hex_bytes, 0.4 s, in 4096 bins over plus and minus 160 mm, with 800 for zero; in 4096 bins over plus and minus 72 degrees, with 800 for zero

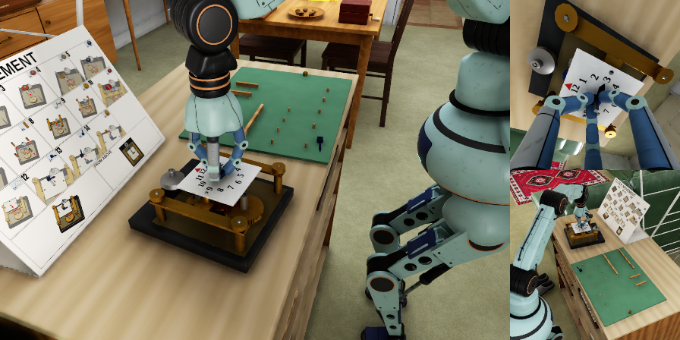R -66 393 511, 1 100 -2, 88 -2 -48, 8, tips 0 -10 144, 12 8 145, -12 1 144. Base. Camera 500, -1 61 79, 100 1 0

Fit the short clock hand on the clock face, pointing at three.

800800800800800800F4F80070988A94E8D78F76AD8788DF800800800
